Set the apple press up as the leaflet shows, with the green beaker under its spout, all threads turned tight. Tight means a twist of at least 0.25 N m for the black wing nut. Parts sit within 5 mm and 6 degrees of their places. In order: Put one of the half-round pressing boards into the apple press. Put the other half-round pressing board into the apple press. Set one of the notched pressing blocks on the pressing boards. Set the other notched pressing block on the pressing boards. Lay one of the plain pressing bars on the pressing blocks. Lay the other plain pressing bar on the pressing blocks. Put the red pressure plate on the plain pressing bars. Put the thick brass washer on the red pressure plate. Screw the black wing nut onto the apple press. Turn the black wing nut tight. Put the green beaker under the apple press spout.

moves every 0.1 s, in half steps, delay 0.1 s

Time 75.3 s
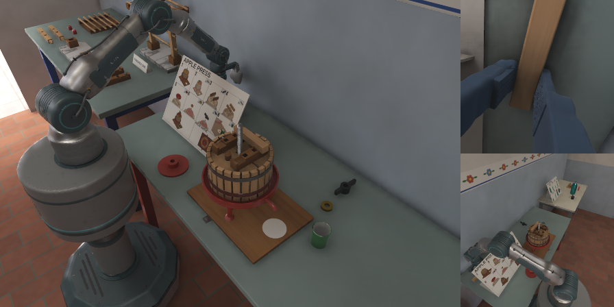C541 R476721584500600500583500555024e425595530

hold
R499478497
R498452496
R498414496
R494390494
R496374495
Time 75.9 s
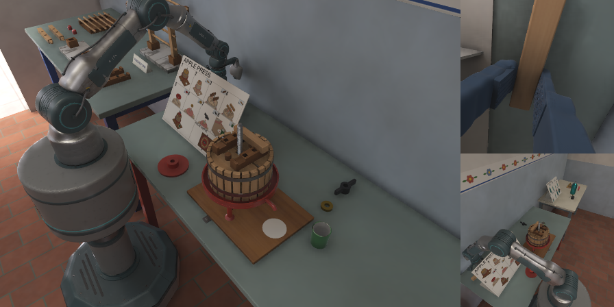C541 R475710584500600500583500555024e422586526

R496372495
R497374493
R500374490
R501372488
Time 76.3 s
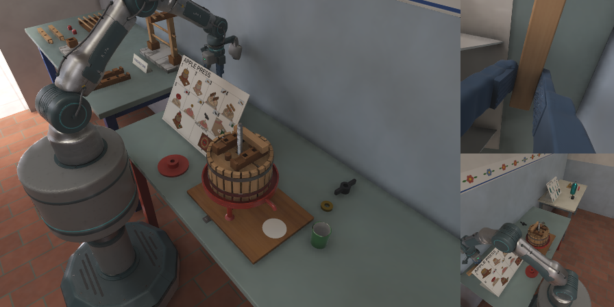C541 R475688583500600500583500555024e418577522

R501372484
R502376475
R501384462
R494406441
